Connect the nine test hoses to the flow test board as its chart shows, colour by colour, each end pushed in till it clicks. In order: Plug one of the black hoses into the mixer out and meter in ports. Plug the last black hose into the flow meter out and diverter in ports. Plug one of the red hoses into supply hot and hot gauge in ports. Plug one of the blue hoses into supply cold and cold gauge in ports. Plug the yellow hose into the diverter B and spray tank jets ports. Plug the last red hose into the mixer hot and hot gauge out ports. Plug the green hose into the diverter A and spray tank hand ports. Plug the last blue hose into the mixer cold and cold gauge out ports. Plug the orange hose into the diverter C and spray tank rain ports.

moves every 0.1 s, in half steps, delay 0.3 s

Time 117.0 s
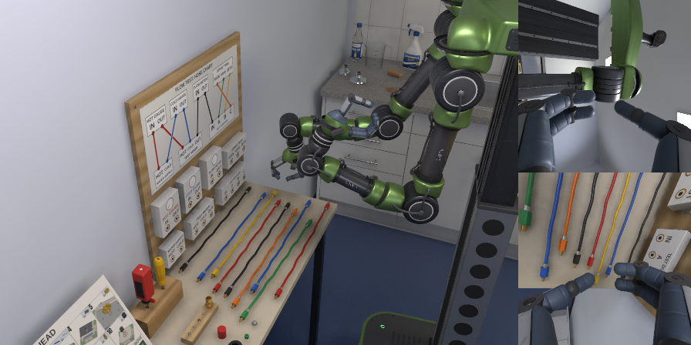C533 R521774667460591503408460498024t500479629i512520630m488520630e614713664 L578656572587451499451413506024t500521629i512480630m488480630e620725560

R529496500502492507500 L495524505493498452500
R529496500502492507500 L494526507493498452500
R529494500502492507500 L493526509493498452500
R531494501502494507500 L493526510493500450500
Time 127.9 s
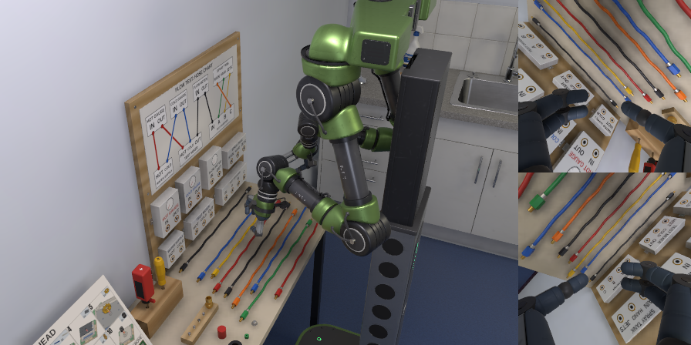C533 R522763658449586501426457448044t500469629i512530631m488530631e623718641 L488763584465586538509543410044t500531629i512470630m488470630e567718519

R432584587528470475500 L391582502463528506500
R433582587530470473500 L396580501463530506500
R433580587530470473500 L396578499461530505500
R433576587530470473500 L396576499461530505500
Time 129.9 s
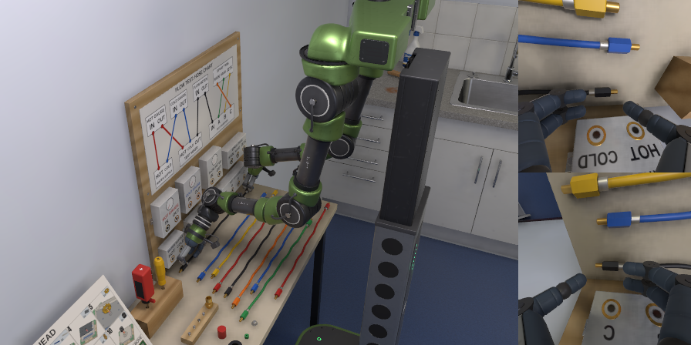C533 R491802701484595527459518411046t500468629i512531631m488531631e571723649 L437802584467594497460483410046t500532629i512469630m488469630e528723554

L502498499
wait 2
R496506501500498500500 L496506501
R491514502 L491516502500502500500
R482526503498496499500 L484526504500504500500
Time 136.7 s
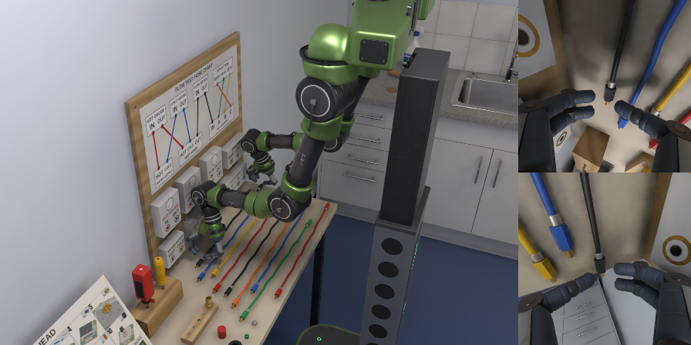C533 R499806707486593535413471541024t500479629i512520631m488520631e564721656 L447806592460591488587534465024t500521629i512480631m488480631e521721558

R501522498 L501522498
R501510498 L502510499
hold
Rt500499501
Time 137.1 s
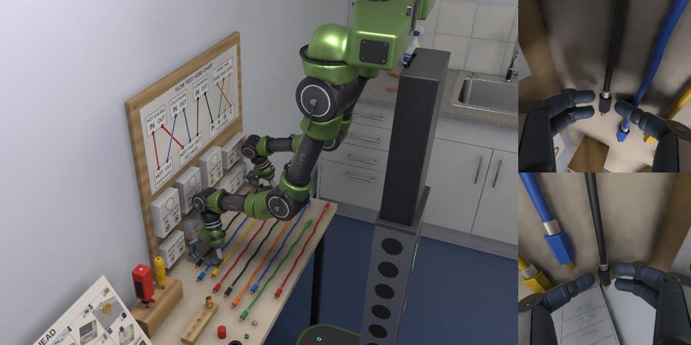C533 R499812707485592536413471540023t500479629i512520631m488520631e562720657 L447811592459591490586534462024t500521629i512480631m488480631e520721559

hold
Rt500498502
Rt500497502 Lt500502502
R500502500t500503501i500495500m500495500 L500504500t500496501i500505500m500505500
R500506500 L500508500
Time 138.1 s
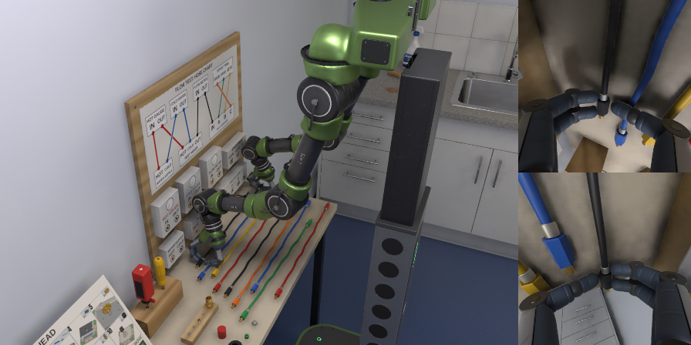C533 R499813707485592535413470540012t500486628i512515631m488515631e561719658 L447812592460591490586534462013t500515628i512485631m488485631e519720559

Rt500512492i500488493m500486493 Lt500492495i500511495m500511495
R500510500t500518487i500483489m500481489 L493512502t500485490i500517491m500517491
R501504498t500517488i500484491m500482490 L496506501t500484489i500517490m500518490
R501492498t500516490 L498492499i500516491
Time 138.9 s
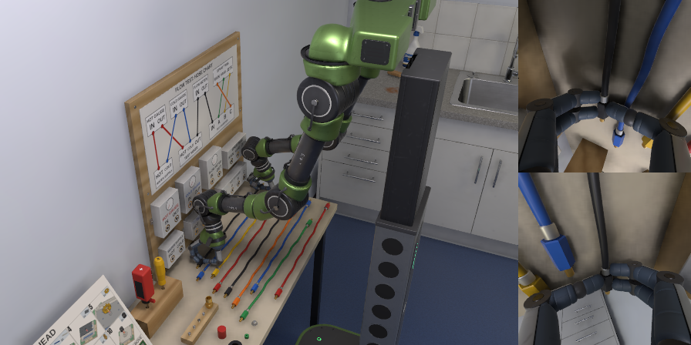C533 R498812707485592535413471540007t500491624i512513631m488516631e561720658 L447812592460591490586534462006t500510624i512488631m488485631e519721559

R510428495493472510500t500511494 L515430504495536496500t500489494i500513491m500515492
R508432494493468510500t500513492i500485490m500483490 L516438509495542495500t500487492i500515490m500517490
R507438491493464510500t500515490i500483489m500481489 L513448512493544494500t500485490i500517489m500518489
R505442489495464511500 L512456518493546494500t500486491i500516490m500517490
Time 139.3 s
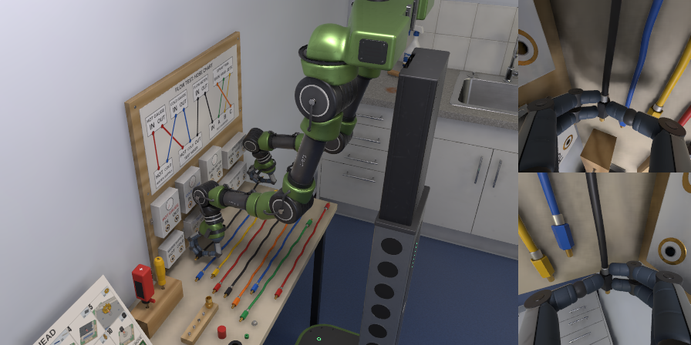C533 R499801706478592531411468532007t500490625i512513631m488515631e569722654 L448801593460591494581532451006t500510625i512488631m488486631e524722556

R504448485495464511500t500512493i500486491m500484491 L513464520491546495500t500489494i500513492m500514492
R504452480497464512500t500510495i500488492m500486492 L516472525491546495500t500490495i500512492m500514493
R503456476497464512500 L517478528490546497500
R504460472499464512500 L518484532490546497500
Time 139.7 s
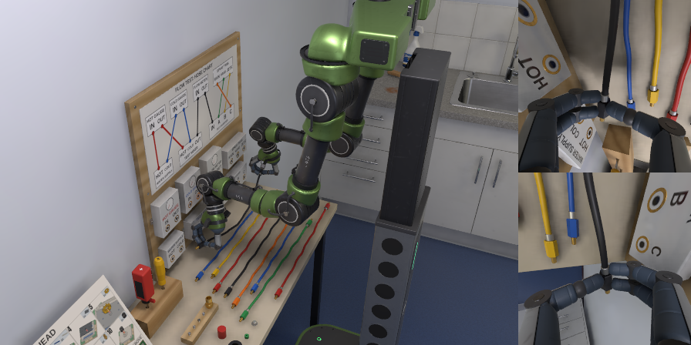C533 R499791704467592522408463515007t500490625i512513632m488515632e576723651 L450793596462593501566528430006t500510625i512488632m488486631e527723555

R501462467499464510500 L517488534490546497500
R498466462499464510500 L518494538489546495500
R495470459499464510500 L519498543489546495500
R494472457499464510500 L520504547488546497500
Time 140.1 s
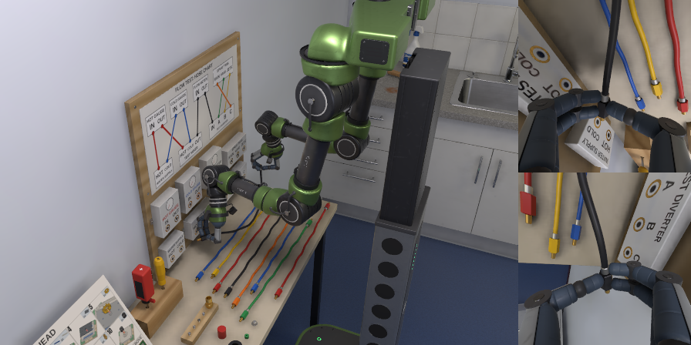C533 R499784700457589513410457496007t500490625i512513632m488515632e582724648 L453790601465593505545522414006t500511626i512488632m488486631e528723556

R494474455499462510500 L523506550488546497500
R495474451499464510500 L527508551488546497500
R494476448499464510500 L528510554488546497500
R493476444501464511500 L528512554488546497500
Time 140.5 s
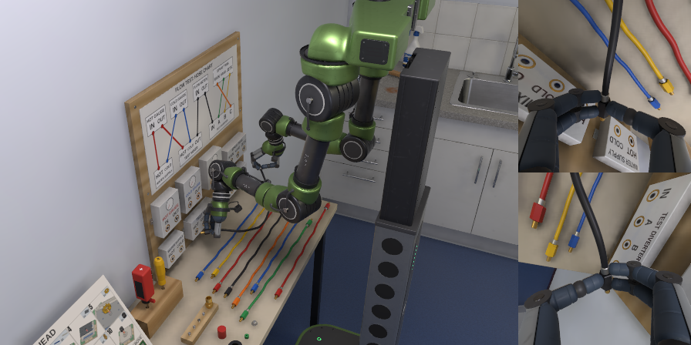C533 R498779693451587503415452478007t500490625i512513632m488515632e586724645 L456791608469595508521515403006t500511626i512488632m488486631e528722558

R494476442501464511500 L530514554488546497500
R494476442499464510500 L532514557490546497500
R493476444499464510500 L532514557490546497500
R493476446499464512500 L531514552490546497500
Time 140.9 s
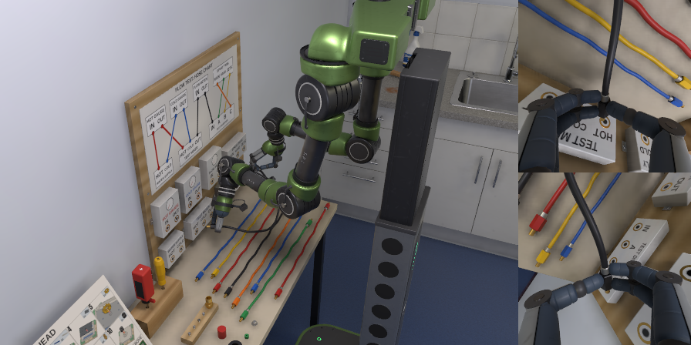C533 R497775684446584492424448460007t500490625i512513632m488515632e590724643 L461793618473596509495508400006t500511626i512488632m488486632e528721562

R493478450499464512500 L527512549490544497500
R496480457499470510500 L524510540492538498500
R496484470500478506500 L518506530494528498500
R497490480499486504500 L512504518
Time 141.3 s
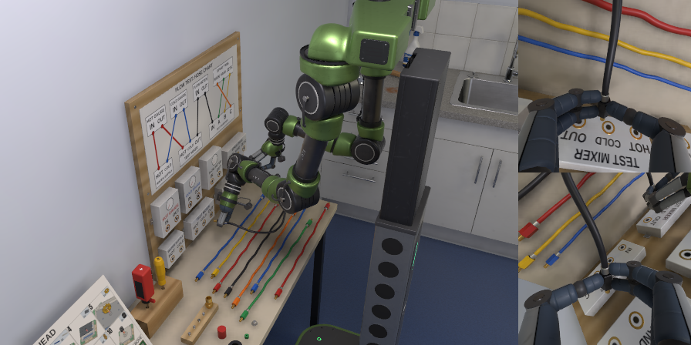C533 R495771675444581480437443446007t500490625i512513632m488515632e594724641 L466795627477597509469502405006t500511626i512488632m488486632e528720567

R499494489 L506500508500508500500
hold
hold
hold
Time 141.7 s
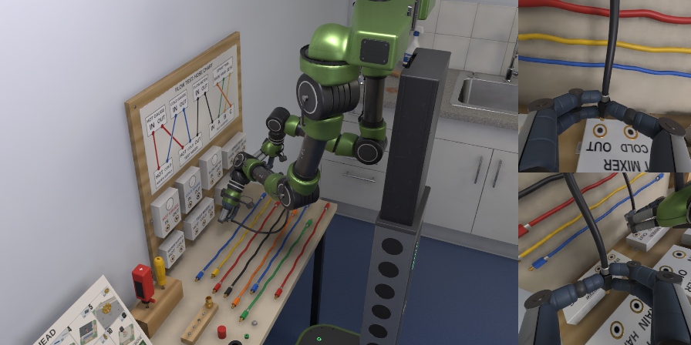C533 R494769671444579474445442440007t500490625i512513632m488515632e595724641 L468796631479597510457500410006t500511626i512488632m488486631e528720569

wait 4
L501498496
hold
hold
hold
L486498506499498498500
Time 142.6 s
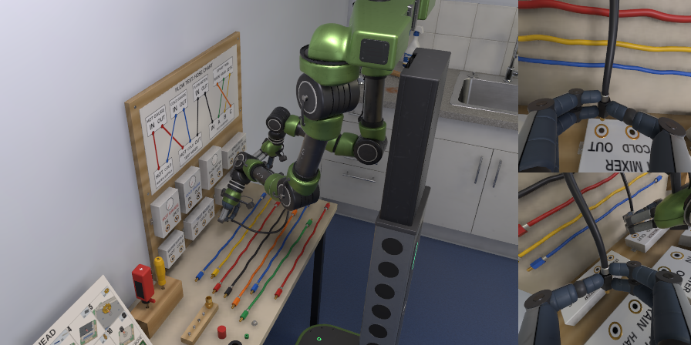C533 R494769671444579474445441440007t500490625i512513632m488515632e595724641 L468796631479597510457500410006t500511626i512488632m488486632e528720568

L471496513497496497500
L464494517
L466496515
L470496512
L474496509
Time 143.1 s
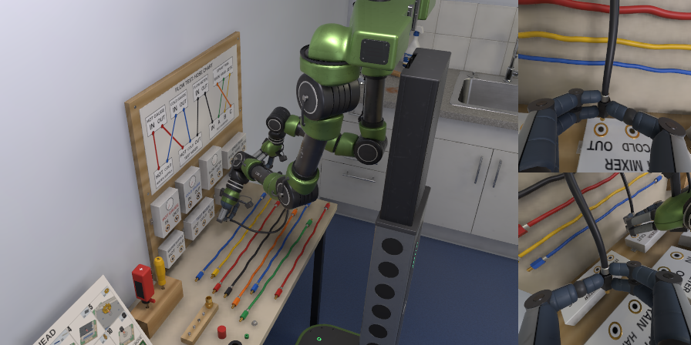C533 R494769670444579474445441440007t500490625i512513632m488515632e595724641 L465796632480598509458500409006t500511626i512488632m488486632e525718572

R503498497 L484498506
hold
Lt500488493i500514491m500515491
L496498499t500486491i500516490m500517490
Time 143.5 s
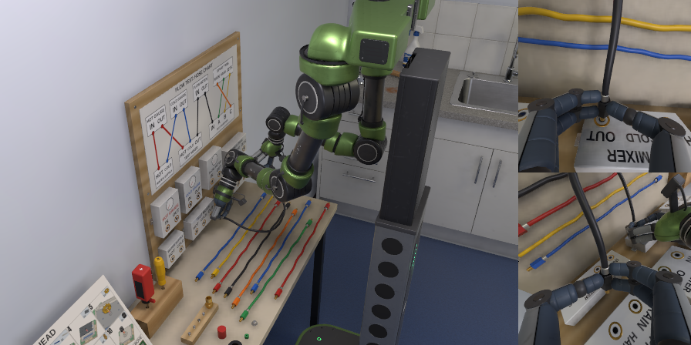C533 R494769671444579474445441440007t500490625i512513632m488515632e595724641 L460796635481598508458499409006t500510626i512488632m488486632e522717576

Lt500484489i500517488m500518488
hold
L493498502
L484496506
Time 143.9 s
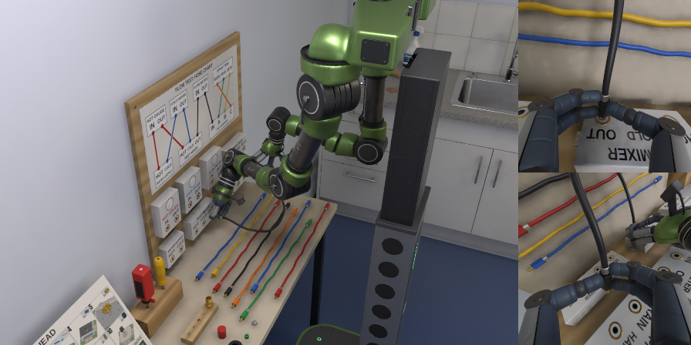C533 R495769671444579474445441440007t500490625i512513632m488515632e595724641 L460796635480598508458499409006t500510626i512488632m488486632e522716576

L474496509
L470496512
L470494512
hold
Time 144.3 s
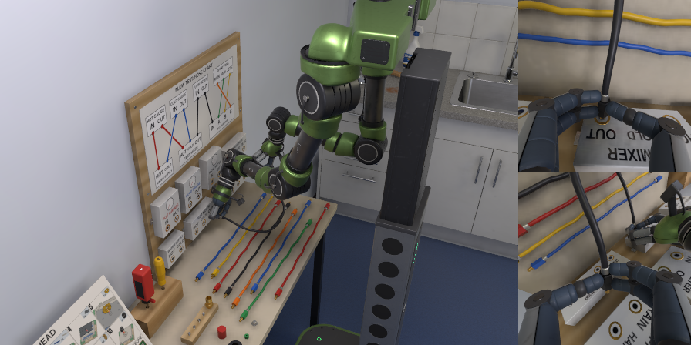C533 R495769671444579474445441440007t500490625i512513632m488515632e595724641 L459796635481598508458499409006t500510625i512488632m488486632e521716577

L488496505
L502496501
L509498496
hold
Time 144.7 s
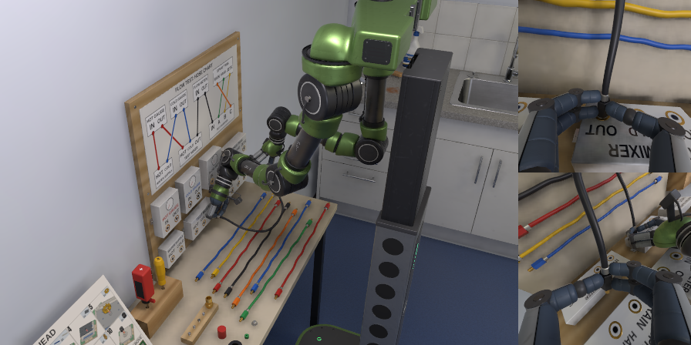C533 R495769670444579474446441440007t500490625i512513632m488515632e595724641 L457796636481598507458499409006t500510625i512488632m488485631e519715579

hold
Lt500487493i500515490m500516491
Lt500490495i500513492m500514492
Lt500488493i500514490m500516491
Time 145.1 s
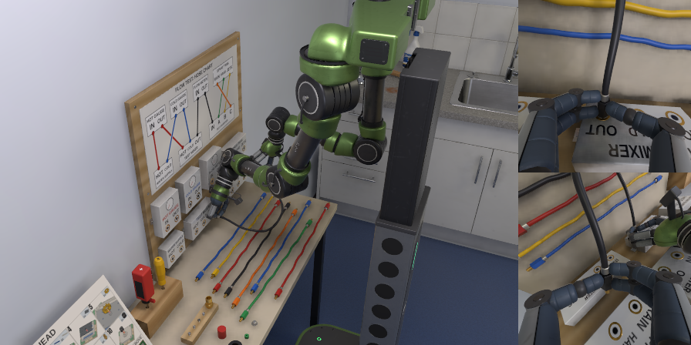C533 R494769671444579474445441440007t500490625i512513632m488515632e595724641 L457796636480598508458499409006t500510625i512488632m488486631e520716577

Lt500486491i500516489m500517490
hold
L503498497t500492495i500510492m500512493
Lt500503501i500500496m500501497
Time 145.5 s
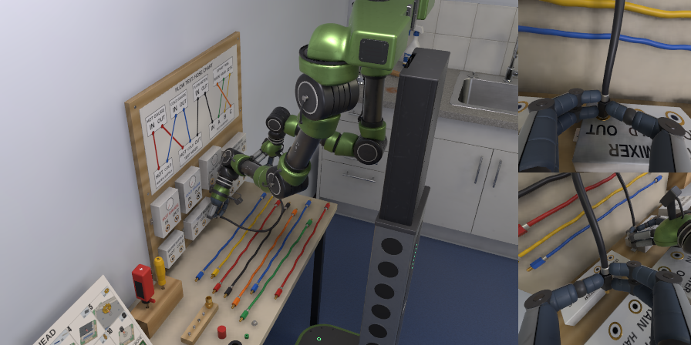C533 R494769671444579474445441440007t500490625i512513632m488515632e595724641 L458796636480598508458499409006t500510626i512488632m488486631e520716577

Lt500510504i500493498m500495499
Lt500512504i500492498m500494499
L503494497t500512504i500493500m500493500
L503486497t500505501m500496500
R499498496 L509472492t500501500i500499500m500499500
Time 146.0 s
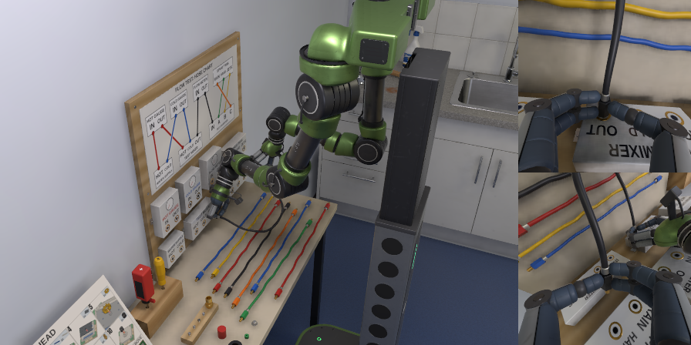C533 R495769671444579474445441440007t500490625i512513632m488515632e595724641 L458796636480598508458499409017t500517628i512483630m488483630e521716577

R495498490502498499500 L515462484502498499500t500498500
R483494472507492496500 L519460464508494500500
R466488451513486491500 L519466441513488498500t500499500
R448482427520478487500 L511478418520484497500
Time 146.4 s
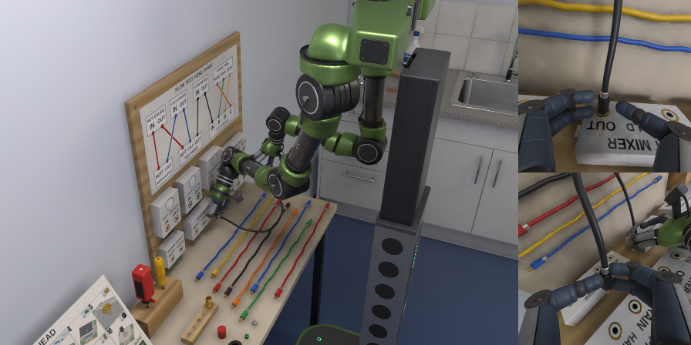C533 R494769670444579474445442440007t500490625i512513632m488515632e595724641 L459792635480598509458500409025t500522630i512480630m488480630e522717575

R435478409523474484500 L503488401523480498500
R428478396526470482500 L499496394528478498500
R427476392528470483500 L498496391528476498500
R430476395528470483500 L499496396527478499500
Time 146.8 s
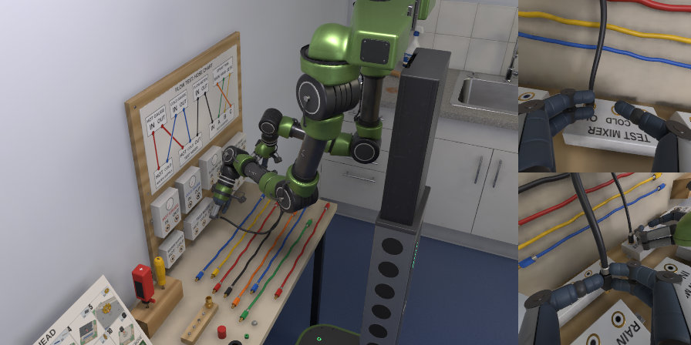C533 R487767661452585476449451429007t500490625i512513632m488515632e588724644 L461788624481597516466509406024t500521630i512480630m488480630e528722562

R438476403525474486500 L500494406523480498500
R453482424518480488500 L502496428519484499500
R469486448512486493500 L504496451513488499500
R485492473 L503498474
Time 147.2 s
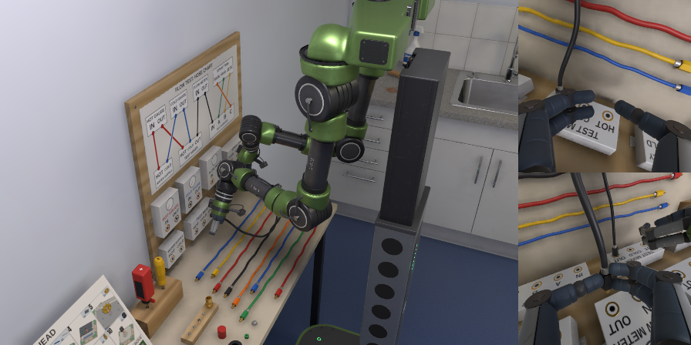C533 R475764643465592484458469415007t500490625i512513632m488515632e572723643 L460787607479593529478524405024t500521630i512480630m488480630e538724547

hold
hold
hold
hold
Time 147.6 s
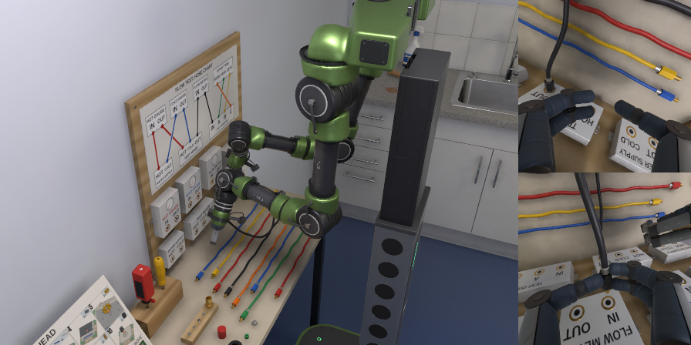C533 R471762637469594487462475411007t500490625i512513632m488515632e566722641 L460787600478592533483530406024t500521630i512480630m488480630e542724543

R499498502
R487498509500502500500
R473498515500504500500
R465498519
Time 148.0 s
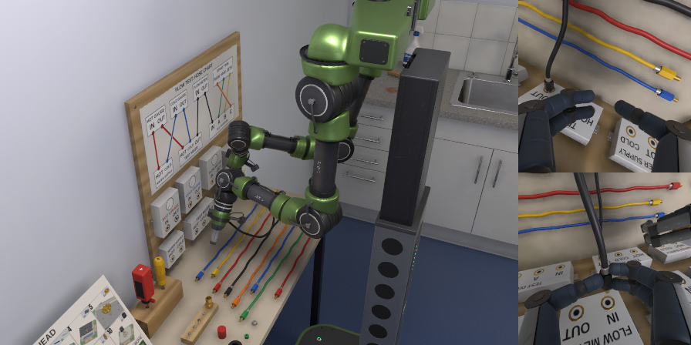C533 R471762637468594487463475411007t500490625i512513632m488515632e566722641 L460787601478592533483530406024t500521630i512480630m488480630e542724543

R466498517
R471498515
R476498512
R485498508
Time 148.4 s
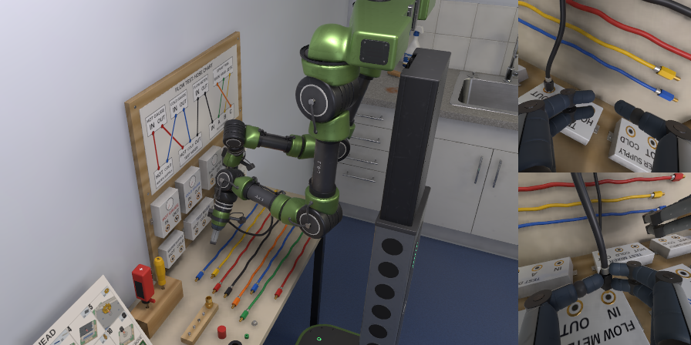C533 R466762640468594487461475411007t500490625i512513632m488515632e561721641 L460787601478592533483530406024t500521630i512480630m488480630e542724544

hold
Rt500512493i500486491m500484491
Rt500514491i500484490m500483490
Rt500515490i500483489m500481489
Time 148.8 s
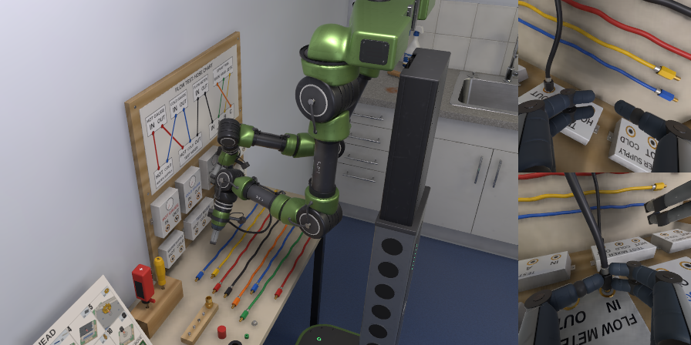C533 R463762641469594487461475411007t500490625i512513632m488515632e558720641 L460787600478592533483530406024t500521630i512480630m488480630e542724543

hold
R495498505
R485496508m500481488
R476496512
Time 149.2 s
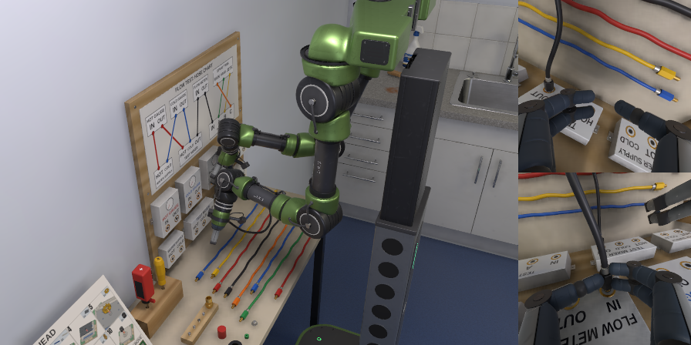C533 R463762641469594487461475411007t500490625i512513632m488515632e558720641 L460787600478592533483530406024t500521630i512480630m488480630e542724544

R471496515
R471496515
R473496513
R488496507
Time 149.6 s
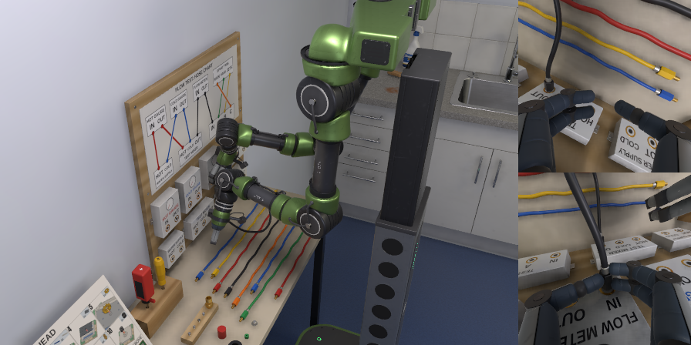C533 R461762642469594487461475411006t500491625i512513632m488515632e556719641 L461787600478592533483530406024t500521630i512480630m488480630e542724544

R502498501
R509498496
hold
hold
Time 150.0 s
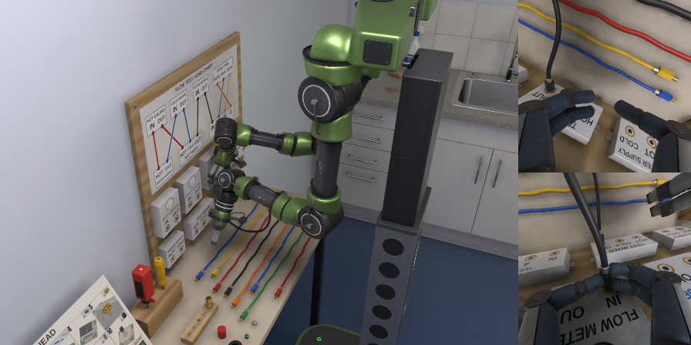C533 R460762642469594487461475411006t500491625i512513632m488515632e555719641 L461786600477592533483530406024t500521630i512480630m488480630e542724544

Rt500513492i500484490m500482490
Rm500483490
Ri500484489
Rt500514491m500482489
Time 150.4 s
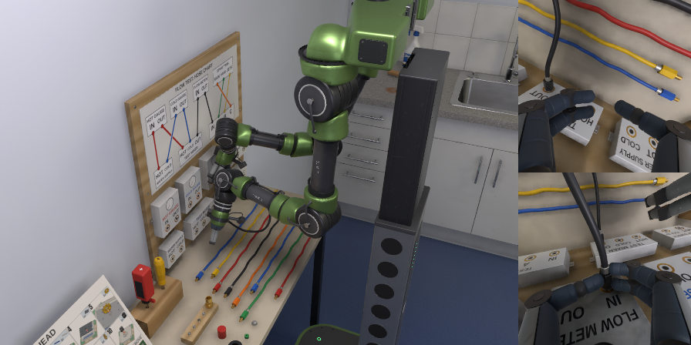C533 R460762642468594487461475411006t500490625i512513632m488515632e557719641 L460787601478592533483530406024t500521630i512480630m488480630e542724544

R504500499t500509495i500489492m500487492
Rt500498501i500499496m500497497
R502500499t500490504i500506498m500504499
R504498501t500488504i500508498m500506498
R506492502t500487504i500508499m500507499
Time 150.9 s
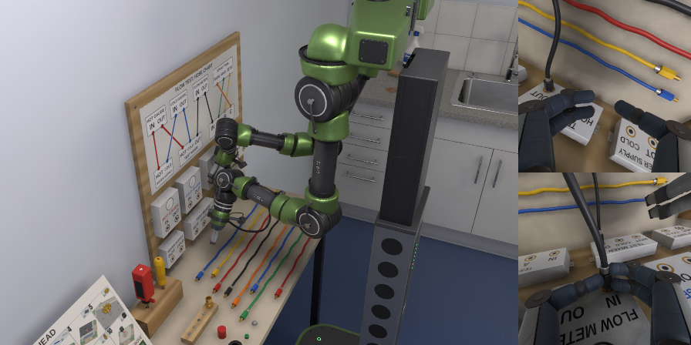C533 R460762642468594487461475411006t500490625i512513632m488515632e556719641 L460787601478592533483530406024t500521630i512480630m488480630e542724543

R508484502t500493502i500504500m500504500
R517472505499502502500t500499500m500501500 L502500499500498500500
R530464513498504501500 L504502495500496500500
R544466527496514505500i500499500 L509506484500486500500
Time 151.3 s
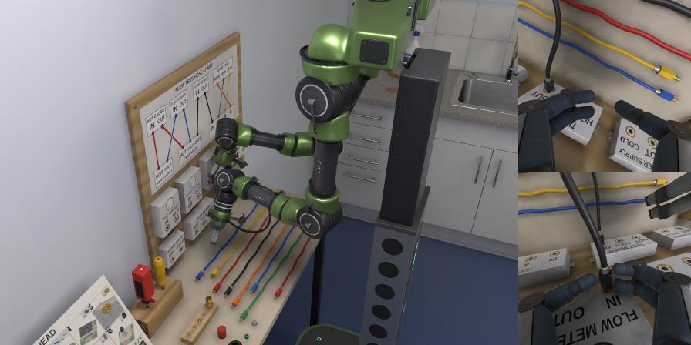C533 R461762642468594487461475411025t500478630i512520630m488520630e557719641 L460787600478592533483530406024t500521630i512480630m488480630e542724543

R554480543493524509500 L512510472500476500500
R560504552493534510500 L515514463500466500500
R561528555493540510500 L516518457500460500500
R561546549496546507500 L518520453500458500500
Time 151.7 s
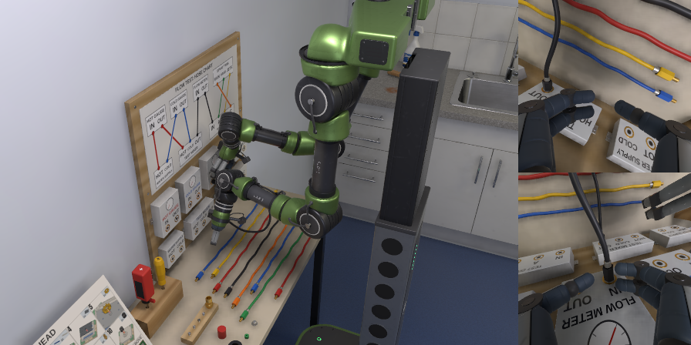C533 R465757645466593487458473414025t500478629i512520630m488520630e562721643 L461788599476592532487530405024t500521630i512480630m488480630e543724543

R559558540496548505500 L516520451500456500500
R561564528499548504500 L516520451499456498500
R560570521499548502500 L518520451499458498500
R562570516500548500500 L518518453499458498500
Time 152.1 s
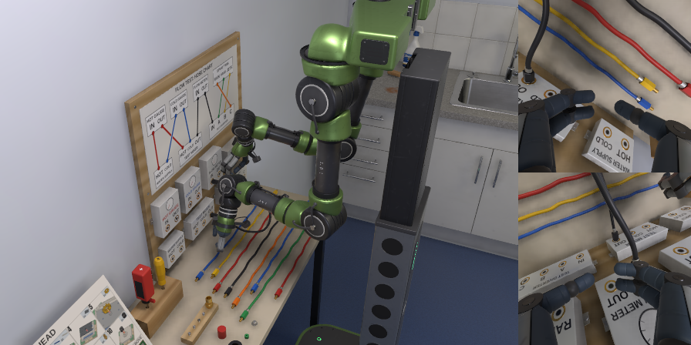C533 R475761653459591493440467427025t500478629i512520630m488520630e573723644 L463791592470592526509530405024t500521630i512480630m488480630e546724540

R561570511500550500500 L517518455500460500500
R562568509498550499500 L516516457500460500500
R563568506499550498500 L516518457500460500500
R563564506499548498500 L516516457498460499500
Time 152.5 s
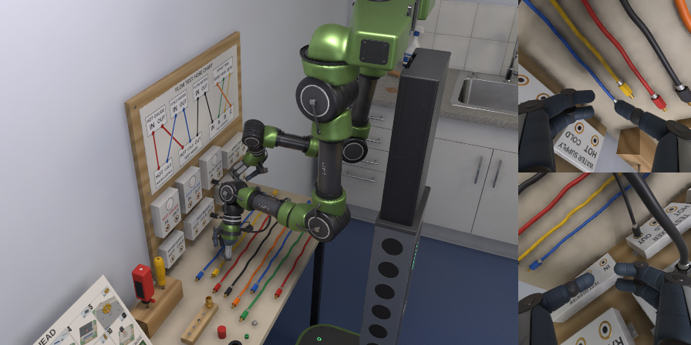C533 R485773657457590504423466446025t500478629i512520630m488520630e582724644 L465794584466592518532529410024t500521630i512480630m488480630e548724539

R562560503499548496500 L516518457499460498500
R562556503499548498500 L516516457499460498500
R560552502497548495500 L516516457500460500500
R560548502497548495500 L516516459500462500500
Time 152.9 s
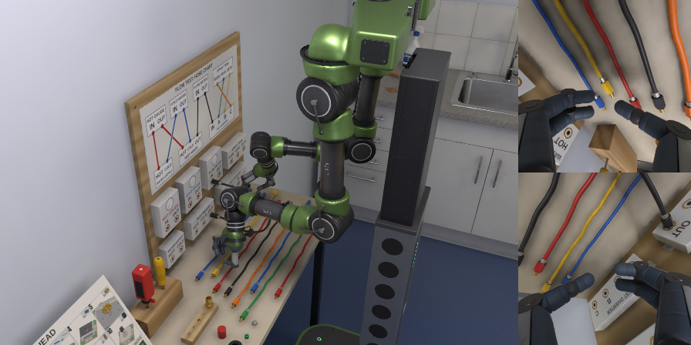C533 R495784659461591516411466471025t500478629i512520630m488520630e588724644 L468797576463592509552529420024t500521630i512480630m488480630e550724538

R560546502497548495500 L516516459500462500500
R560544502497548495500 L516516459499462498500
R558544502498548493500 L516516459498462499500
R558542502498548493500 L515516461498462499500
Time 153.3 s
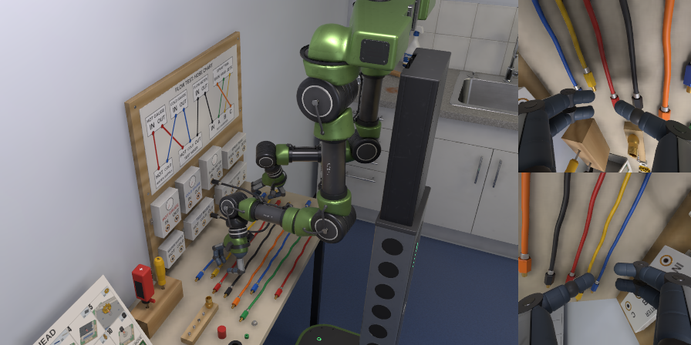C533 R505793659469592525405468497025t500478629i512520630m488520630e591724644 L470800569462592500569529434024t500521630i512480630m488480630e552724538

R556542501500544494500 L515516461500464500500
R547534503500536494500 L513512468500470500500
R535524502499526496500 L511508476500478500500
R520512502 L506504487
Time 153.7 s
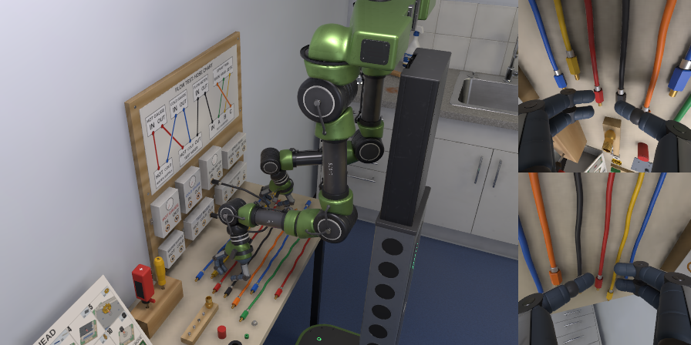C533 R515800660480593531407472524025t500478629i512520630m488520630e594724644 L472803562463593491582528450024t500521630i512480630m488480630e553724538

hold
R504502499500502500500 L501500498500498500500
hold
hold
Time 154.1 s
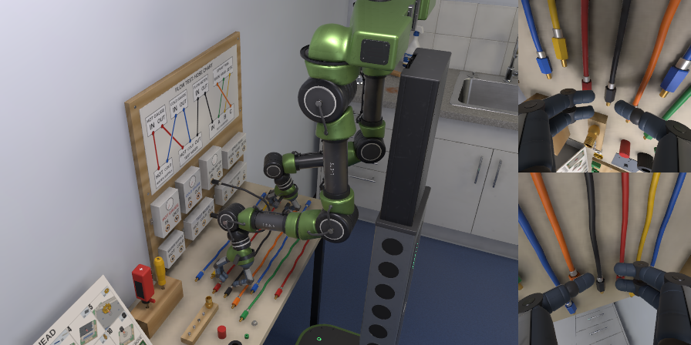C533 R520804660487593533411474537025t500478629i512520630m488520630e595724644 L474804558465593487588528461024t500521630i512480630m488480630e553724538

R500498500
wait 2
R502498501
hold
R502498501
